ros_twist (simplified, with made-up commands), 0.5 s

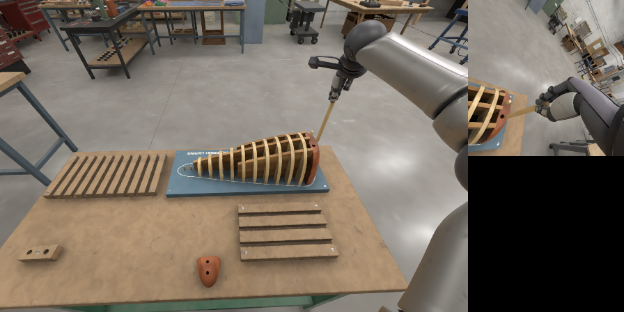R 635 -317 364, 2 -2 -100, 87 -50 3, 1, tips 12 32 104, 20 41 105, 4 50 105, -8 36 47. Base. Camera 132 -7 651, 69 -2 -72, -3 -100 0

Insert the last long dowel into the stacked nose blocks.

twist: {linear: {x: 0.000, y: 0.005, z: -0.029}, angular: {x: 0.00, y: -0.04, z: 0.00}}
gripper: {position: 0.000}
thumb: {thumb_x: 0.000, thumb_y: 0.000, thumb_z: 0.000}
index: {index_x: 0.000, index_y: 0.000, index_z: 0.000}
middle: {middle_x: 0.000, middle_y: 0.000, middle_z: 0.000}
ring: {ring_x: 0.000, ring_y: 0.000, ring_z: 0.000}
cmd_vel: {linear: {x: 0.000, y: 0.000}, angular: {z: 0.000}}
